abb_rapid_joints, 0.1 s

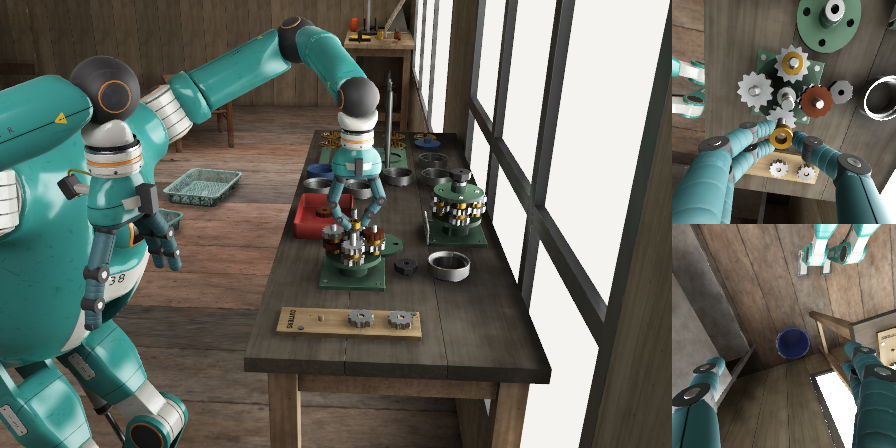R joints 122 98 -64 120 118 -104 -35, 387 -299 247, 1 1 -100, 0 100 1, 126, tips 0 -75 146, 12 74 147, -12 74 147. L joints 140 73 -109 104 -67 77 76, 505 216 140, 0 0 -100, 91 41 0, 16, tips 0 16 145, 12 -17 146, -12 -17 146. Torso joints 387. Base. Camera 841 -865 633, -30 86 -41, 94 33 1
T_ROB_R: MoveAbsJ [121.6,98.1,-64.1,120.3,118.4,-104.0,-34.9], vmax, fine, tool0;
T_ROB_R: g_MoveTo 126.1;
T_ROB_R: Set_thumb [0.0,-74.9,145.6];
T_ROB_R: Set_index [11.5,73.6,146.7];
T_ROB_R: Set_middle [-11.5,73.6,146.7];
T_ROB_L: MoveAbsJ [139.9,73.3,-108.6,104.2,-66.9,76.6,76.0], vmax, fine, tool0;
T_ROB_L: g_MoveTo 15.8;
T_ROB_L: Set_thumb [0.0,15.8,144.6];
T_ROB_L: Set_index [11.5,-17.0,146.0];
T_ROB_L: Set_middle [-11.5,-17.0,146.0];
Set_torso [386.8];
Set_base [0.0,0.0,0.0];

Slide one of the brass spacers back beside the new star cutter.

T_ROB_L: MoveAbsJ [139.0,73.0,-108.8,104.7,-67.6,75.5,76.5], vmax, fine, tool0;
T_ROB_L: g_MoveTo 0.9;
T_ROB_L: Set_thumb [0.0,7.4,141.3];
T_ROB_L: Set_index [11.5,-10.3,143.9];
T_ROB_L: Set_middle [-11.5,-10.1,143.8];
Set_base [0.0,-0.1,0.0];
